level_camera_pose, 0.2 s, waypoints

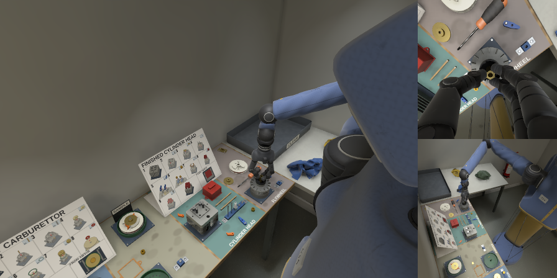R 234 913 931, -2 100 1, 100 2 -2, 5, tips 0 -12 177, 15 17 179, -15 15 178. Camera 1042, -2 59 81, 100 3 0
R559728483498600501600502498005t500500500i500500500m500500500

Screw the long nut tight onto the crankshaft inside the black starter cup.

R559729483499600500590501457000t500517493i499489496m501495498
